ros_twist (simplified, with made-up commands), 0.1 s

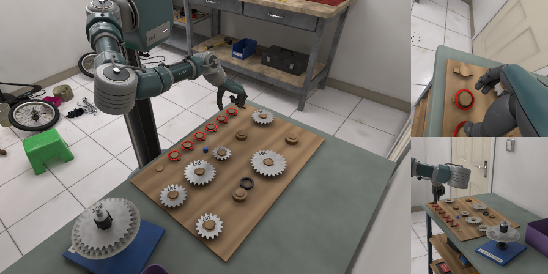R 421 16 60, -1 -3 -100, 59 81 -3, 57, tips 15 11 124, 24 83 125, 6 83 125, -10 40 66, -22 39 60. Base. Camera 815 -719 653, -42 61 -67, 84 55 -4

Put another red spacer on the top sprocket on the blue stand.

twist: {linear: {x: 0.005, y: 0.025, z: -0.009}, angular: {x: 0.00, y: 0.00, z: 0.00}}
gripper: {position: 0.057}
thumb: {thumb_x: 0.000, thumb_y: 0.000, thumb_z: 0.000}
index: {index_x: 0.000, index_y: 0.000, index_z: 0.000}
middle: {middle_x: 0.000, middle_y: 0.000, middle_z: 0.000}
ring: {ring_x: 0.000, ring_y: 0.000, ring_z: 0.000}
little: {little_x: 0.000, little_y: 0.000, little_z: 0.000}
cmd_vel: {linear: {x: 0.000, y: 0.000}, angular: {z: 0.00}}
